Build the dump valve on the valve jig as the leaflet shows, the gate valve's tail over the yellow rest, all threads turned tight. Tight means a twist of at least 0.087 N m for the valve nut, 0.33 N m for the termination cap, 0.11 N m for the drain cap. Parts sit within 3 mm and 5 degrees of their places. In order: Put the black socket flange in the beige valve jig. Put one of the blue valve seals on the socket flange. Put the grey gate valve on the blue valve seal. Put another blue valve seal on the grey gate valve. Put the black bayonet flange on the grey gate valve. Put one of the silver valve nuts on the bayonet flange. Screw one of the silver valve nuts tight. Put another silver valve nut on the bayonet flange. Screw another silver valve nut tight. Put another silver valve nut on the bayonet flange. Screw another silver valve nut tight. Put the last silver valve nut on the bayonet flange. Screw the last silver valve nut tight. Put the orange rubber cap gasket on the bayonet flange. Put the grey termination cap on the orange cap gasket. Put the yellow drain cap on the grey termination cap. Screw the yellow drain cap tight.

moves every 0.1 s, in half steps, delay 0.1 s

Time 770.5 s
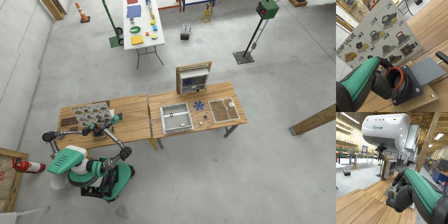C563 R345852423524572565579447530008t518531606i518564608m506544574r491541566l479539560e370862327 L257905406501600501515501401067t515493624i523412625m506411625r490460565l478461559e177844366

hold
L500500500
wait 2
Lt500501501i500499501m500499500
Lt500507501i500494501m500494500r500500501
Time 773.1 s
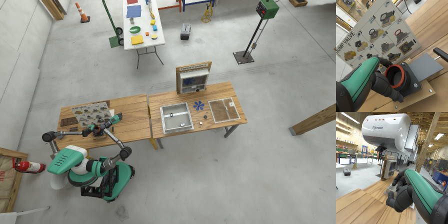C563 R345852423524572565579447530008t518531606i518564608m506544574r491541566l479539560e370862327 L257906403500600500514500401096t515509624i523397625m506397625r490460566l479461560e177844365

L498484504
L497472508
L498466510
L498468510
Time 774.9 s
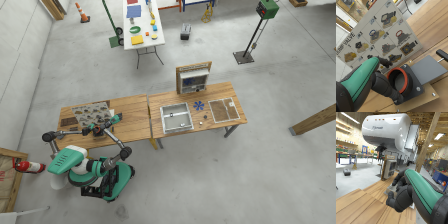C563 R345852423524572565579447530008t518531606i518564608m506544574r491541566l479539560e370862327 L256905406499600500515500401096t515509624i523398625m506397625r490460566l479461560e176844366

L502500490
L502498490
L502500490
L502500490
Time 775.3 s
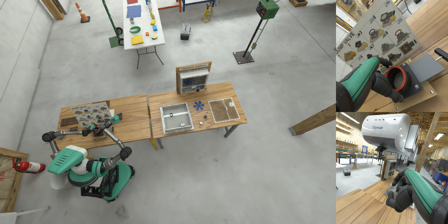C563 R345852423524572565579447530008t518531606i518564608m506544574r491541566l479539560e370862327 L257906404500600500515500401096t515509624i523398625m506397625r490460566l479461560e177844365

L500498492
L500496494
L499492499
L498478504
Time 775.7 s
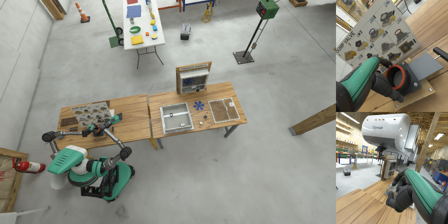C563 R345852423524572565579447530008t518531606i518564608m506544574r491541566l479539560e370862327 L257906402500600500515500401096t515509624i523398625m506397625r490460566l479461560e177844365

L498466510
L500466511
L500474508
L498486504
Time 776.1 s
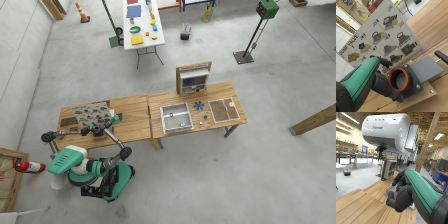C563 R345852423524572565579447530008t518531606i518564608m506544574r491541566l479539560e370862327 L257900404500600500515500401096t515509624i523398625m506397625r490460566l479461560e176843364

L499494501
hold
hold
Lt500501500i500498500
Lt500508497i500491496m500495498r500500506l500500501
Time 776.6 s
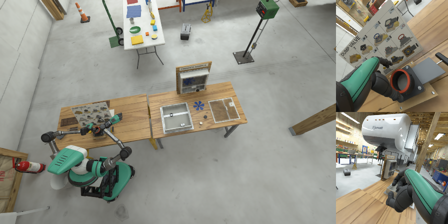C563 R345852423524572565579447530008t518531606i518564608m506544574r491541566l479539560e370862327 L256898405500600500514500401096t515509624i523398625m506397625r490460566l479461560e176843364

Lt500517492i499483491m499486493r499492526l500500515
Lt502523486i498477484m499481489r496456547l497481539
Lt501520486i498479485m498481488r495420536l492440540
Lt503513489i499487489r498419513l490419513
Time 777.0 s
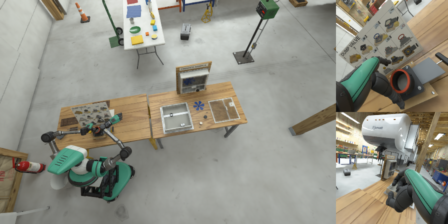C563 R345852423524572565579447530008t518531606i518564608m506544574r491541566l479539560e370862327 L256898405500600500514500401096t516528614i522379616m505382617r484441605l478456588e176843364

Lt501506494i499494494m499491493l492436490
Lt498502497i500498497r503485494l499470483
Lr501493496l501491491
R500492500 L494496503t498495505i500506505m500505504r501503504l503502501
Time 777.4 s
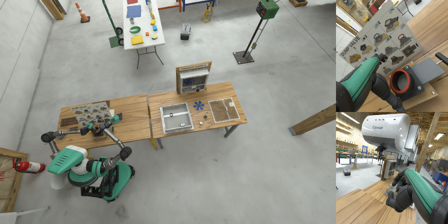C563 R345852423524572565579447530008t518531606i518564608m506544574r491541566l479539560e370862327 L256899405500600500514500401096t517537606i521371608m504371609r487373607l469382592e176843364

R500482500 L484488510503500500500t500489510i500510509m500510509e486494491
R499462499 L464476520507502502500t500494506i500501501m500501500r500504503l500501501e469494482
R499442499 L440462532511504503500t500490506i500505502m500503501r500505503l500500501e451498475
R499430499 L418452542518506508500t500499500i500504503m500503503r500505503l500501501e434506469
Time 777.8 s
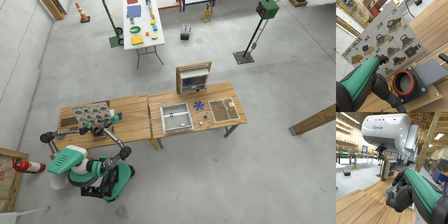C563 R345848423524572565579447530008t518531606i518564608m506544574r491541566l479539560e369860327 L253896407499600502514502401096t515529614i521377614m504377615r488376611l472383592e173842362

R499428499499500499500 L400444546528510509500i500504504m500504504r500504503e419512458
R499440499 L389448542536514512500t500501500i500503503m500504504l500501501e402536455
R499458499 L380454537544518514500t500499501m500502501e390560448
R500480500 L375464531546522514500t500497501i500505502m500503501e381586433
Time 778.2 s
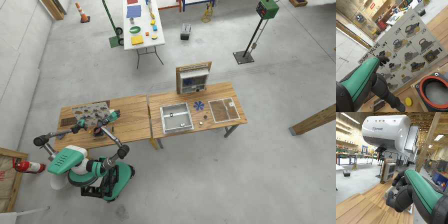C563 R345834423524572565579447530008t518531606i518564608m506544574r491541566l479539560e365855329 L233885417494598521506521403096t515527614i521380616m504379617r488380614l472386595e156845354

L372470525549526511500t500488505i500508504m500505502e380614415
L368480518546528508500t500499500i500501500m500501500
L362488512539530507500t500502499i500497498m500498499
L360498504528530504500m500497499
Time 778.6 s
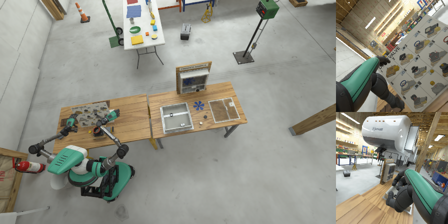C563 R345832423524572565579447530008t518531606i518564608m506544574r491541566l479539560e364854330 L206878424493584554487553416096t515519618i521386619m504384618r488380614l472384593e132868337

L360506498516530502500i500497499
L360514495500528500500
L362524488483524500500t500501500e502560435
L367534483470522501500e504538466
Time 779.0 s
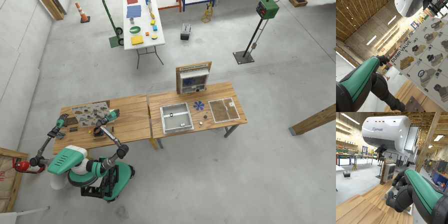C563 R345832423524572565579446530008t518531606i518564608m506544574r491541566l479539560e365854330 L173880424505578563468561427096t515525615i521381616m504381617r488380614l472384593e124894309

L376544474457522505500e502512496
L388558466450520509500
L399568458446518513500
L412578451449516513500
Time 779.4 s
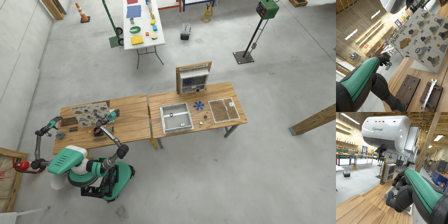C563 R345832423524572565579446530008t518531606i518564608m506544574r491541566l479539560e365854330 L151889418509591540457540419096t515525616i521381616m504381617r488380614l472384593e124896308

L422590444454514513500
L436594442463510513500
L450588445471506511500e503518477
L467570457481504507500e505524476
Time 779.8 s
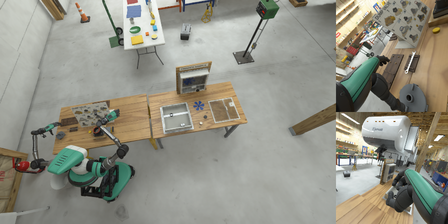C563 R345832423524572565579446530008t518531606i518564608m506544574r491541566l479539560e365854330 L134908406504600509447510416096t515525616i521381616m504381617r488380614l472384593e124895307

L480548470490502504500
L491528481494502503500
hold
hold
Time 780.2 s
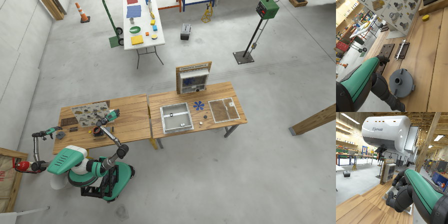C563 R345832423524572565579446530008t518531606i518564608m506544574r491541566l479539560e365854330 L129919399501600500445500416096t515525616i521381616m504381617r488380614l472384593e125899303

hold
L500504500
L500512500
L499522501
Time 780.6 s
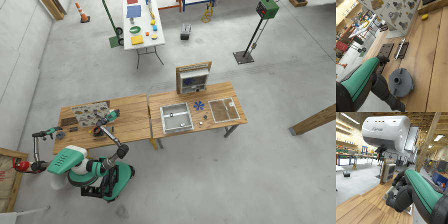C563 R345832423524572565579446530008t518531606i518564608m506544574r491541566l479539560e365854330 L129919399500600500445500416096t515525616i521381616m504381617r488380614l472384593e125899303

L499530501
L500536500
L500538500501500501500
L500534500
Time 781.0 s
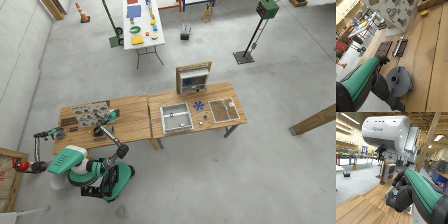C563 R345832423524572565579446530008t518531606i518564608m506544574r491541566l479539560e365854330 L128925399500600499445500416096t515525616i521381616m504381617r488380614l472384593e125899302

L500528500
L500520500
L500512500
hold
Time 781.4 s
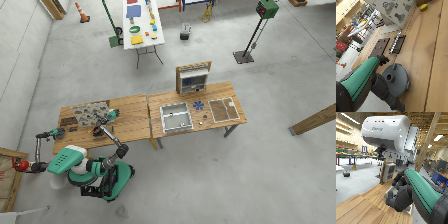C563 R345832423524572565579446530008t518531606i518564608m506544574r491541566l479539560e365854330 L128932399500600500445500416096t515525616i521381616m504381617r488380614l472384593e126900300

hold
hold
Lt500495503i500506504m500506504r500506504l500506505
L500500500t500489506i500512507m500511507r500511507l500511508
Lt500488507i500513508m500512508r500512507l500511508
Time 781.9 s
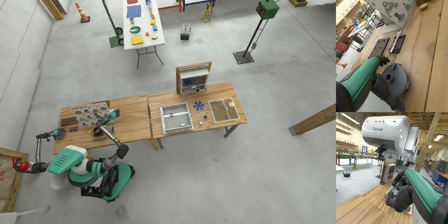C563 R345832423524572565579446530008t518531606i518564608m506544574r491541566l479539560e365854330 L128932399500600500445500416096t515521618i521386620m504385621r488385617l472390598e126900300

Li500512506m500512505r500512504l500510506
Lt500495503i500512503m500513502r500512502l500505503
Lt500492502i500511501m500512500r500507501l500505503
Li500501501m500504500r500506500
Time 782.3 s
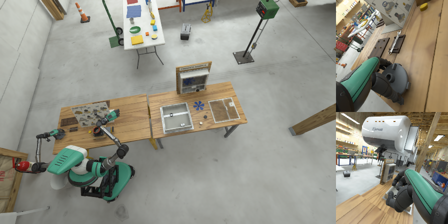C563 R345832423524572565579446530008t518531606i518564608m506544574r491541566l479539560e365854330 L128932399500600500445500416096t515513623i521399625m504399626r488399621l472402605e126900300

Lt500496502i500501501m500499500r500505500
Lt500488503i500507502m500502500
Lt500480504i499516502m500506500
Lt501476505i499513502
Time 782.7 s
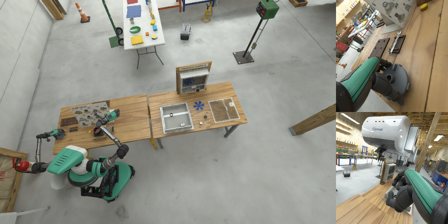C563 R345832423524572565579446530008t518531606i518564608m506544574r491541566l479539560e365854330 L128932399500600500445500416096t515514622i521400626m504401625r488404622l472404606e126900300

Lt501479505i499509501
Lt501480504i500509501
Lt500480504i500511502m500506501r500504500
hold
L500496500t500478504i499512502m500508501
L501490499
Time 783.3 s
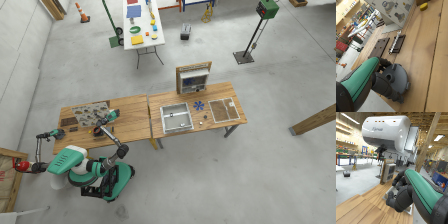C563 R345832423524572565579446530008t518531606i518564608m506544574r491541566l479539560e365854330 L128932399499600500445499416095t515511623i521401626m504401625r487405621l472404606e126900300

L506472500501498499500t500477504r500501500
L516450502500496500500e500502506
L532430502500490500500
L552414503500484500500
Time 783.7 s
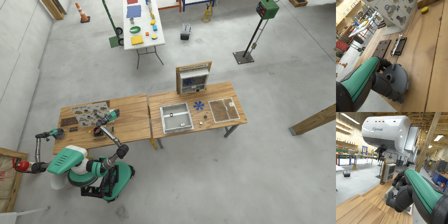C563 R345832423525572565579446530008t518531606i518564608m506544574r491541566l479539560e365854330 L130927399500600500446500416094t515510624i521401626m504401625r487405621l472404606e125900301

L574412502500476500500
L592416504500468500500
L606428507500462500500t499478504m501507500r501502501e495478530
L616440506499458501500e495470544
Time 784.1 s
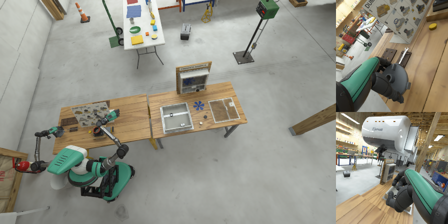C563 R345832423525572565579446530008t518531606i518564608m506544574r491541566l479539560e365854330 L144909400500600500461500408094t515510624i521401626m504401625r487405621l472404606e125897304

L622450506500456500500e496460554
L624460506500454500500
L627466506500452500500
L629472507500452500500
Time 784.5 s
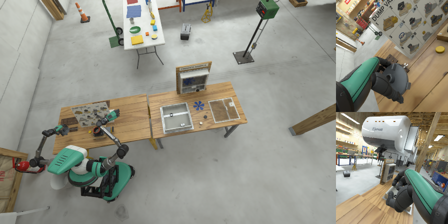C563 R345832423525572565579446530008t518531606i518564608m506544574r491541566l479539560e364854330 L169898401499600500491500400094t515510624i521401626m504401625r488405622l472404606e124888315

L630478509501452499500
L631482508503452500500e559398617
L631486508501450501500e585394621
L631490508501450501500e607400616
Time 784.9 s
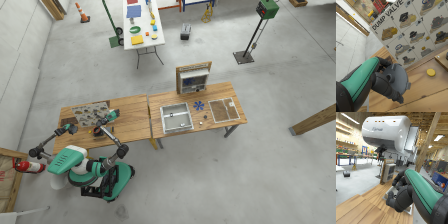C563 R345832423525572565579446530008t518531606i518564608m506544574r491541566l479539560e364854330 L200893403499600500529500404094t515510624i521401626m504401625r488405622l472404606e136864344

L634498508500452500500e626412604
L634502508501454499500e641410579
L631508508501456499500e653412553
L630514506503458500500e660428538
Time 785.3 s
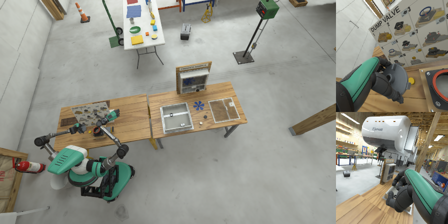C563 R345832423525572565579446530008t518531606i518564608m506544574r491541566l479539560e364854330 L228894405500600499560500420094t515510624i521401626m504401625r488405622l472404606e165845361

L620522504503464500500e652454526
L603526504501470499500e631480519
L578526503500480500500e600488507
L551520504500488500500e568492499
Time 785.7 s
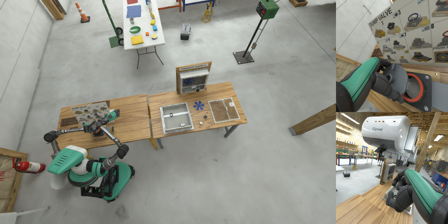C563 R346832423524572565579446530008t518531606i518564608m506544574r491541566l479539560e365854330 L249898406499600500577500436094t515510624i521401626m504401625r488405622l472404606e188839365

L527510502501494499500
L510506499t501479504m500508501
hold
hold
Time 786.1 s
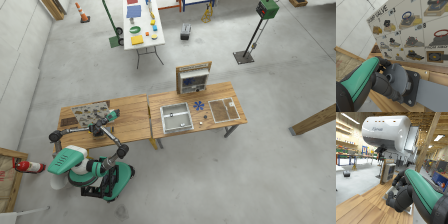C563 R345832423524572565579446530008t518531606i518564608m506544574r491541566l479539560e364854330 L257901406499600500580500441094t515510624i521401626m504401625r488405622l472404606e198839365

hold
hold
L499502499499500499500
L499504499497500500500
L499508499497502500500
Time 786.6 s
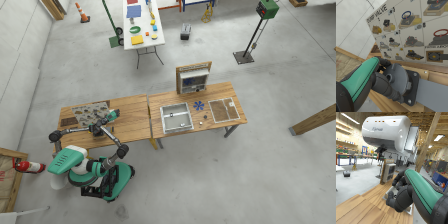C563 R345832423524572565579446530008t518531606i518564608m506544574r491541566l479539560e365854330 L257902406500600499580499440094t515511624i521401626m504401626r488405622l472404606e197839365

L499510499497502500500
L499510499
L499510499
L500510500
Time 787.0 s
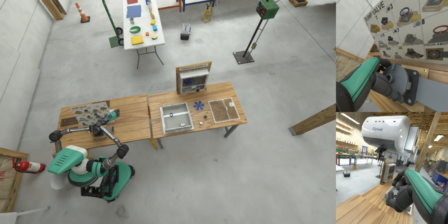C563 R345832423524572565579446530008t518531606i518564608m506544574r491541566l479539560e365854330 L256904406500600498580499440094t515511624i521401626m504401626r488405622l472404606e197840366

L500510500
L500510500
L499510499
L499510499t499479504
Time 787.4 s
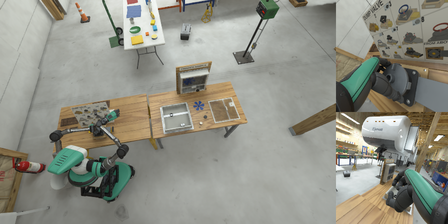C563 R345832423524572565579446530008t518531606i518564608m506544574r491541566l479539560e365854330 L256906406500600498580499440094t515511624i521401626m504401626r488405622l472404606e197841366

L500510500
L500510500
L500510500
L500506500
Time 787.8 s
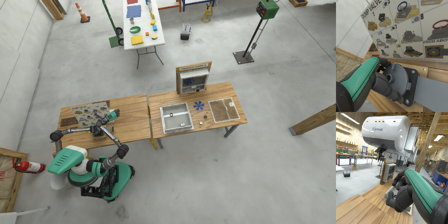C563 R345832423524572565579446530008t518531606i518564608m506544574r491541566l479539560e365854330 L257908406500600497580498440094t515511623i521401626m504401626r488405622l472404606e197841367

L499508499
L500500500
L500498500
hold
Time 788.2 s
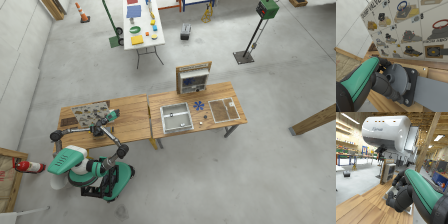C563 R345832423524572565579446530008t518531606i518564608m506544574r491541566l479539560e365854330 L257908406500600497580498440094t515511623i521402626m504401626r488405622l472404606e197842367

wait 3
L499498499501502501500
L500500500500516503500
L500500500500530503500
L500500500501538501500
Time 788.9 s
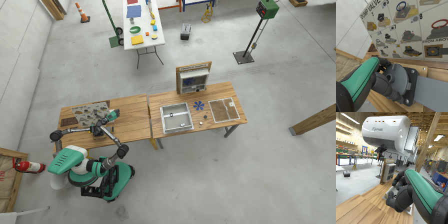C563 R345832423524572565579446530008t518531606i518564608m506544574r491541566l479539560e365854330 L257908406500600497577498436094t515511623i521402626m504401626r488405622l472404606e196842367

L500500500501538501500
L500500500501538501500
L500500500500538500500
L500500500500538500500e466498493
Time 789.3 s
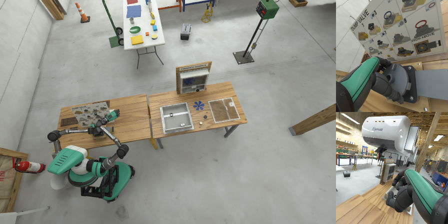C563 R345832423524572565579446530008t518531606i518564608m506544574r491541566l479539560e365854330 L257908406499600497557498418094t515511623i521402626m504401626r488405622l472404606e191842367

L500500500501540501500
L500500500501540501500
L500500500500538500500
L500500500500538500500
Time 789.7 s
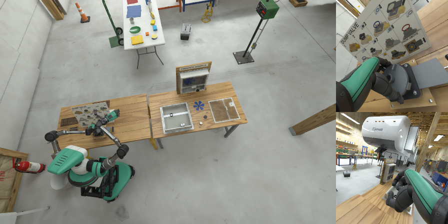C563 R345832423524572565579446530008t518531606i518564608m506544574r491541566l479539560e365854330 L257908405497600497529498404094t515511623i521402626m504401626r488405622l472404606e182843366

L500502500501538499500e463506493
L500502500501538499500
L500500500500538500500
L500502500500540500500
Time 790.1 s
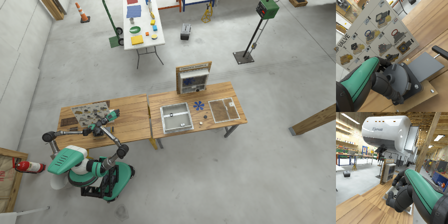C563 R345832423524572565579446530008t518531606i518564608m506544574r491541566l479539560e364854330 L257908405497600499505499400094t515511623i521402626m504401626r488405622l472404606e177844365

L500502500500540500500
L500502500499538499500
L500502500499538499500e468516495
L500502500499538499500
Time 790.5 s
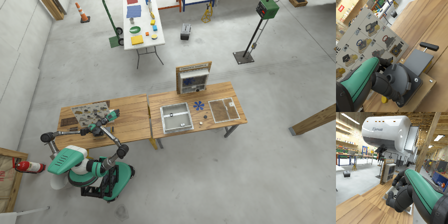C563 R345832423524572565579446530008t518531606i518564608m506544574r491541566l479539560e364854330 L257908405496600499477498403094t515511623i521402626m504401626r488405622l472404606e169848365

L500502500500536500500
L501502501500524500500
hold
Lt496478504m500506500
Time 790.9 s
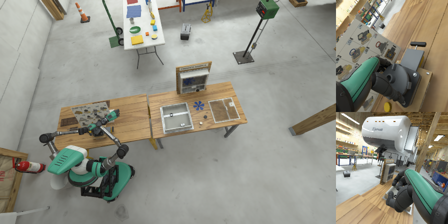C563 R345832423524572565579446530008t518531606i518564608m506544574r491541566l479539560e364854330 L257908405496600500455498411094t517512623i520402626m504402626r488406622l472404606e164851364

hold
L501502501499502499500
L500502500499506499500t495478504i501511502
L500502500500510500500
L501502501500512500500t494478503m501506500
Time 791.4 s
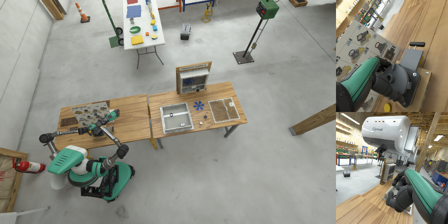C563 R345832423524572565579446530008t518531606i518564608m506544574r491541566l479539560e364854330 L257908405496600500454498411094t517511623i520402626m503402626r488406622l472404606e164851364

L501502501499514499500
L501502501499514499500
L500502500500514500500
L500500500500514500500t493478503m502505500r501502500
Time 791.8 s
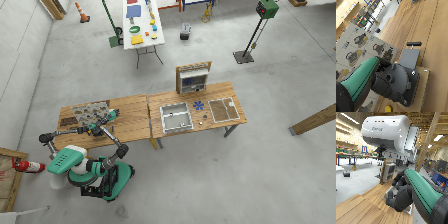C563 R345832423524572565579446530008t518531606i518564608m506544574r491541566l479539560e364854330 L257908405497600501447499415094t516511623i521402626m503402626r488406622l472404606e162853364

L503500500497514500500
L503500500497514500500
L501500501500514500500e493504498
L501500501500514500500
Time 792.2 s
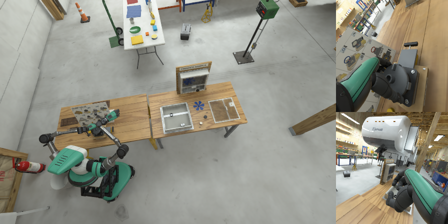C563 R345832423524572565579446530008t518531606i518564608m506544574r491541566l479539560e364854330 L257908405497600501440499420094t515511623i521402626m504402626r488406622l472404606e161854364

L501500501497514500500
L503500500497514500500
L501500499500516500500t491478503
L500500500501498501500
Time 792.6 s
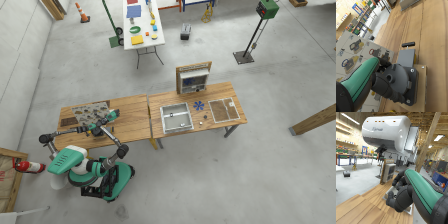C563 R345832423524572565579446530008t518531606i518564608m506544574r491541566l479539560e364854330 L257908405497600501434499425094t518511623i520402626m504402625r488406622l472404606e160855364

Lt487478503m501506501
hold
hold
hold
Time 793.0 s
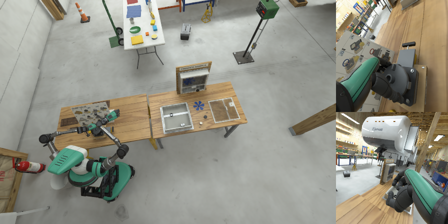C563 R345832423524572565579446530008t518531606i518564608m506544574r491541566l479539560e365854330 L257908405496600502436499424094t515511623i521402626m504402626r488405622l472404606e160855364

L500500503499498499500t494483503i501508501m501505500r500502500
L500500503499492499500t497493502i500503501m500502500r500501500
L500500503499492499500t500501500i500499500m500499500r500499500
L499500501500492500500t501501499i499498500l500499499
Lt501502499i499498500m500498500r500498500l500498499
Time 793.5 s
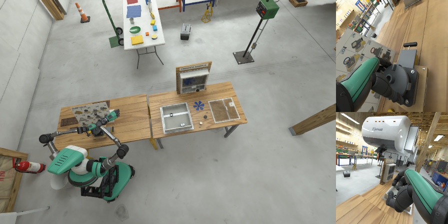C563 R345832423524572565579446530008t518531606i518564608m506544574r491541566l479539560e364854330 L258908405497600501439499421096t514513623i521402626m504401626r488405622l472404606e161854364

Lt500502499i499498500m500497500r500497500l500497499
Lt500505497i500495498m500493499r500493500l500495498
Lt500508495i500487494m500486495r500483496l500487492
Lt497507495i500486493m500487494l500488492
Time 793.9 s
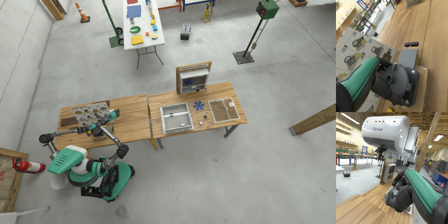C563 R345832423524572565579446530008t518531606i518564608m506544574r491541566l479539560e364854330 L257908405497600501441499419096t515516621i521398625m504398626r488401622l472400605e161854364

Lt500504498r500488495
Lt502501500m500496498r500494497l500496497
Li500499499
L500498500t500501500i500499499m500498499r500498498l500496497
